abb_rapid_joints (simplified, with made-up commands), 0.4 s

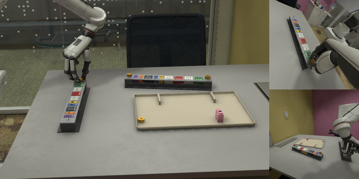R joints -23 39 88 -44 109 135, 526 136 66, 1 -2 -100, -81 -59 1, 17, tips 21 47 176, 33 85 178, 9 84 178, -14 61 79, -31 60 72. Torso joints 451. Base. Camera 624 -1525 741, 9 91 -41, 99 -11 -2
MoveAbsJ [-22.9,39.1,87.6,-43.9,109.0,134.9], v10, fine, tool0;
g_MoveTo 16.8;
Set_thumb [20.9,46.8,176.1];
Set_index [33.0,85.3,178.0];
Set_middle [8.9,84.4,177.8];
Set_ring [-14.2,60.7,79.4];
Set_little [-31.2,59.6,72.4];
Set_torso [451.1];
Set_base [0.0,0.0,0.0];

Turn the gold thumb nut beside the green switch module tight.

MoveAbsJ [-13.4,40.8,84.6,-24.2,109.8,160.5], v200, fine, tool0;
g_MoveTo 3.1;
Set_thumb [21.3,47.6,175.7];
Set_index [33.1,84.7,177.5];
Set_middle [8.9,83.9,177.3];
Set_ring [-14.3,60.8,79.1];
Set_little [-30.6,59.6,72.4];
Set_base [0.1,0.0,0.0];
